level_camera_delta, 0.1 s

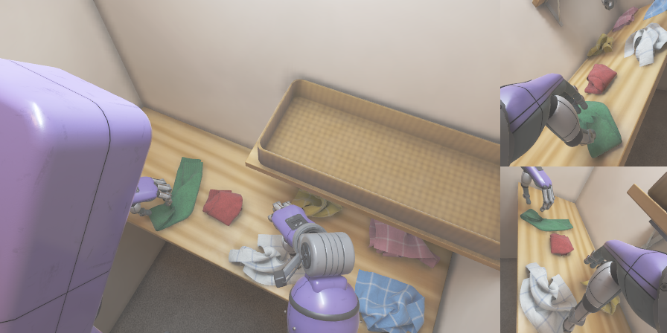R 36 785 258, 0 100 0, -40 0 92, 96, tips 15 -12 123, 21 106 124, 4 107 125, -13 107 122. L -284 874 380, 13 99 7, -86 15 -49, 39, tips 15 -20 124, 21 -74 125, 4 -74 125, -13 -75 122. Base. Camera 1748, -4 87 49, 100 5 0

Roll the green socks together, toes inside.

R500500500t500500500i500500500m500500500r500500500 L495500496504500494501t500501500i500500500m500500500r500500500 B500500500
